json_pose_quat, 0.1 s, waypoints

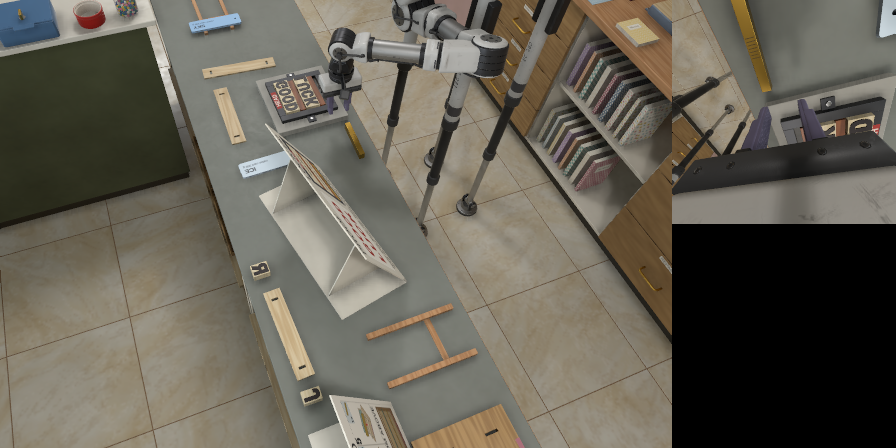R 550 153 74, 0 -1 -100, 100 -9 0, 38. Base. Camera 1071 1142 1212, -26 -47 -84, -91 42 4
{"arm": {"position": [0.550, 0.153, 0.074], "rotation": [0.004, 0.739, 0.674, -0.002], "gripper": 0.038}, "base": [0.000, 0.000, 0.000]}

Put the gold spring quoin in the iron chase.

{"arm": {"position": [0.535, 0.212, 0.062], "rotation": [0.002, 0.736, 0.677, -0.003]}, "base": [0.000, 0.000, 0.001]}
